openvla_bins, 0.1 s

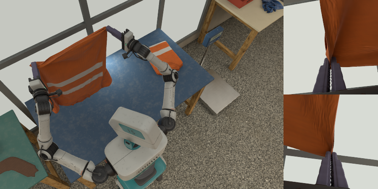R -192 -382 1271, -78 -57 25, 6 -47 -88, 3. L -554 -151 1130, -37 -83 42, -4 46 89, 4. Base. Camera 1684, 3 -49 -87

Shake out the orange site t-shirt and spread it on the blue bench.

129 116 107 128 128 128 1 129 116 106 128 128 128 8 128 128 128
